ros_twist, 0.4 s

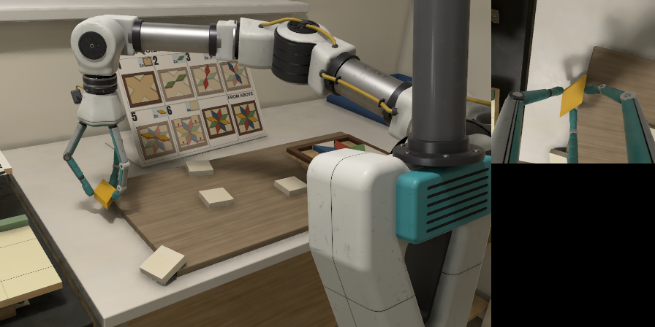R 646 156 840, 1 0 -100, -26 -97 0, 46, tips 0 -28 200, 25 15 199, -26 15 199. Base. Camera -221 446 1316, 74 -53 -41, -56 -83 7

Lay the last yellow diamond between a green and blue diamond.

twist: {linear: {x: -0.027, y: -0.235, z: 0.009}, angular: {x: -0.01, y: -0.01, z: -0.55}}
gripper: {position: 0.031}
thumb: {thumb_x: 0.000, thumb_y: 0.000, thumb_z: 0.000}
index: {index_x: 0.000, index_y: 0.000, index_z: 0.000}
middle: {middle_x: 0.000, middle_y: 0.000, middle_z: 0.000}
cmd_vel: {linear: {x: 0.000, y: 0.000}, angular: {z: 0.000}}
